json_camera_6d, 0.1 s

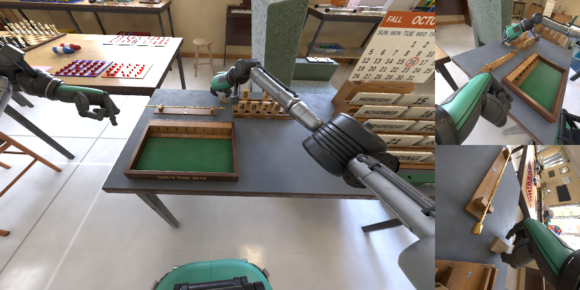R 20 -226 662, 14 13 98, -96 -24 17, 18, tips 10 25 123, 15 72 125, 7 43 72, -10 40 63, -21 39 57. L -316 -68 437, 50 83 24, -58 53 -62, 0, tips 21 -44 81, 18 -48 125, 6 -43 74, -10 -40 66, -22 -39 60. Base. Head -5 33. Camera 387, 3 -63 -77
{"right": {"position": [0.020, -0.226, 0.662], "rotation": [-0.255, 0.962, -0.093, -0.957, -0.237, 0.169], "gripper": 0.018, "thumb": [0.010, 0.025, 0.123], "index": [0.015, 0.072, 0.125], "middle": [0.007, 0.043, 0.072], "ring": [-0.010, 0.040, 0.063], "little": [-0.021, 0.039, 0.057]}, "left": {"position": [-0.316, -0.068, 0.437], "rotation": [0.646, -0.169, -0.745, -0.578, 0.530, -0.621], "gripper": 0.000, "thumb": [0.021, -0.044, 0.081], "index": [0.018, -0.048, 0.125], "middle": [0.006, -0.043, 0.074], "ring": [-0.010, -0.040, 0.066], "little": [-0.022, -0.039, 0.060]}, "base": [0.000, 0.000, 0.000], "head": [-0.086, 0.574]}

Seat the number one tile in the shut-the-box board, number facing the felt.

{"right": {"position": [0.021, -0.223, 0.666], "rotation": [-0.256, 0.962, -0.100, -0.956, -0.237, 0.171], "gripper": 0.029, "thumb": [0.017, 0.014, 0.124], "index": [0.015, 0.075, 0.125], "middle": [0.007, 0.044, 0.074], "ring": [-0.010, 0.040, 0.065], "little": [-0.021, 0.039, 0.059]}, "left": {"position": [-0.315, -0.069, 0.437], "rotation": [0.646, -0.169, -0.745, -0.578, 0.529, -0.621], "gripper": 0.000, "thumb": [0.021, -0.044, 0.081], "index": [0.017, -0.048, 0.124], "middle": [0.006, -0.043, 0.074], "ring": [-0.010, -0.040, 0.066], "little": [-0.022, -0.039, 0.060]}, "base": [0.000, 0.000, 0.000], "head": [-0.085, 0.574]}
